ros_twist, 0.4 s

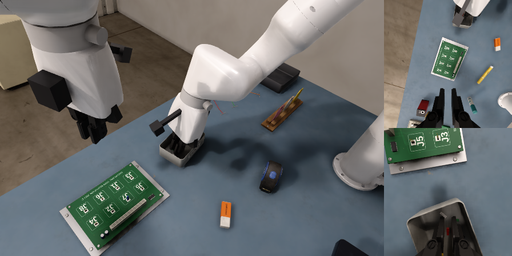R 490 -42 32, 7 25 -97, 96 -27 0, 12. L 497 180 273, 1 0 -100, -97 -24 -1, 12. Camera 224 317 572, 37 -58 -72, -79 -61 9

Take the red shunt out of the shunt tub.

right_twist: {linear: {x: -0.002, y: 0.000, z: -0.002}, angular: {x: 0.00, y: 0.00, z: 0.00}}
right_gripper: {position: 0.000}
left_twist: {linear: {x: 0.002, y: 0.004, z: 0.016}, angular: {x: 0.00, y: -0.01, z: 0.20}}
left_gripper: {position: 0.012}
